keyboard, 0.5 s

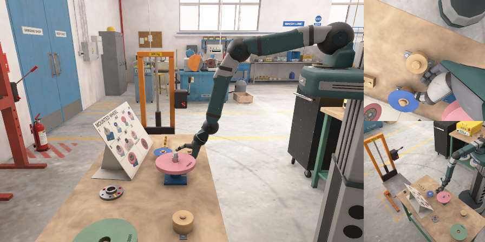R -16 528 1071, -89 30 34, 25 95 -20, 27, tips 15 26 124, 21 68 125, 5 68 125. Base. Camera 572, 0 31 95, 100 0 0

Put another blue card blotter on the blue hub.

> a33 f3 w13
